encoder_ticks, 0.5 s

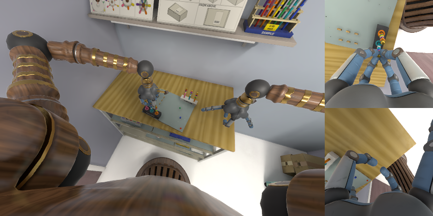R joints 71 95 -107 132 82 -74 -106, 494 -321 990, 0 0 -100, -98 22 0, 18, tips 0 -19 163, 146 0 157, 0 19 163, -146 0 158. L joints 50 97 -106 129 85 -73 120, 519 179 998, 0 0 -100, -75 -67 0, 7, tips 0 14 178, 13 -1 178, -1 -13 178, -13 1 178. Torso joints 388. Base. Camera 105 12 1619, 53 11 -84, 19 -98 0
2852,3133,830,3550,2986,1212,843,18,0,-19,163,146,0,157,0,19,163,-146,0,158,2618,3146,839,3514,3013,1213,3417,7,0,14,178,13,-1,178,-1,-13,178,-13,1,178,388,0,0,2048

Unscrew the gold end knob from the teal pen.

2852,3133,830,3550,2987,1212,843,18,0,-19,163,146,0,157,0,19,163,-145,0,158,2625,3125,852,3514,3005,1189,3926,0,0,5,174,0,-1,171,-1,-1,172,0,2,171,388,0,0,2048
